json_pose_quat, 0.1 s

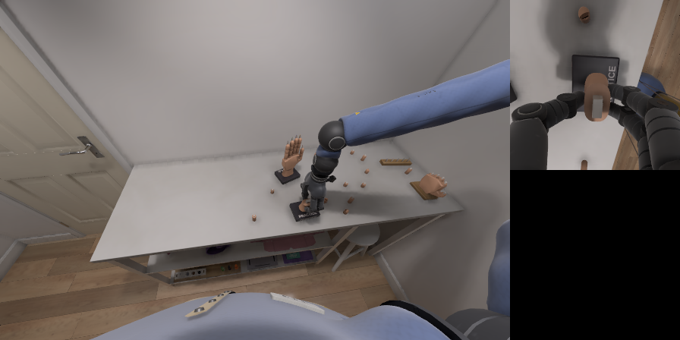R 546 -224 937, 0 -1 -100, -96 -27 0, 28, tips 0 -24 176, 15 26 178, -15 26 178. Base. Camera 135 -3 1608, 67 3 -75, 4 -100 0
{"arm": {"position": [0.546, -0.224, 0.937], "rotation": [0.003, 0.796, -0.605, 0.002], "gripper": 0.028, "thumb": [0.000, -0.024, 0.176], "index": [0.015, 0.026, 0.178], "middle": [-0.015, 0.026, 0.178]}, "base": [0.000, 0.000, 0.000]}

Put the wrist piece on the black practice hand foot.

{"arm": {"position": [0.548, -0.223, 0.936], "rotation": [0.003, 0.796, -0.606, 0.001], "gripper": 0.014, "thumb": [0.000, -0.013, 0.172], "index": [0.015, 0.017, 0.175], "middle": [-0.015, 0.018, 0.175]}, "base": [0.000, 0.000, 0.001]}
